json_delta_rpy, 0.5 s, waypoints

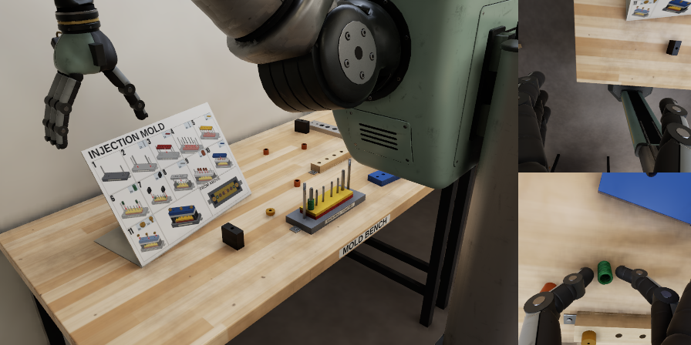R 475 -646 28, -1 5 -100, -22 97 5, 25, tips 0 -22 145, 23 102 129, 0 20 147, -23 101 130. L 438 348 413, 0 0 -100, 0 -100 0, 126, tips 0 76 145, 23 -74 147, 0 -74 147, -23 -74 147. Base. Camera -246 626 655, 66 -60 -45, -69 -72 -4

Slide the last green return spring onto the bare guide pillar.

{"right": {"position": {"x": 0.0, "y": -0.1, "z": 0.0}, "grip": 0.00, "thumb": {"thumb_x": 0.0, "thumb_y": 8.9, "thumb_z": 0.0}, "index": {"index_x": 0.0, "index_y": -0.3, "index_z": 0.6}, "middle": {"middle_x": 0.0, "middle_y": -9.0, "middle_z": 0.1}, "ring": {"ring_x": 0.0, "ring_y": 1.4, "ring_z": -0.9}}, "left": {"position": {"x": 0.0, "y": -0.2, "z": 0.0}, "rotation": {"roll": -0.1, "pitch": 0.0, "yaw": 0.0}}}
